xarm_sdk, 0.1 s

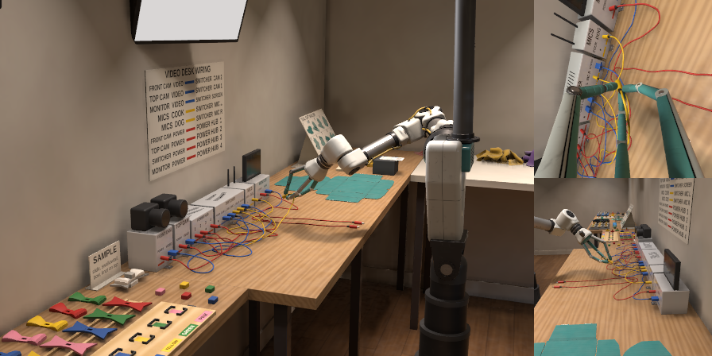R 623 -417 106, 68 -21 -70, -67 21 -71, 8, tips 0 -18 201, 5 2 199, -7 1 200. Base. Camera -150 1835 717, 35 -91 -22, -93 -36 0
arm.set_servo_cartesian([623.2, -416.9, 105.9, -134.8, 0.2, -107.6])
arm.set_gripper_position(37)
arm.move_thumb(0.0, -18.1, 200.8)
arm.move_index(5.3, 1.7, 199.2)
arm.move_middle(-6.9, 1.2, 199.9)
base.move(0.0, 0.0, 0.0)

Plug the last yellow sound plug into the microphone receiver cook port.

arm.set_servo_cartesian([623.4, -417.5, 105.8, -134.8, 0.2, -107.5])
arm.set_gripper_position(0)
arm.move_thumb(0.0, -9.7, 198.4)
arm.move_index(2.8, -4.5, 197.0)
arm.move_middle(-4.5, -3.7, 198.2)
base.move(-0.1, -47.9, 0.0)
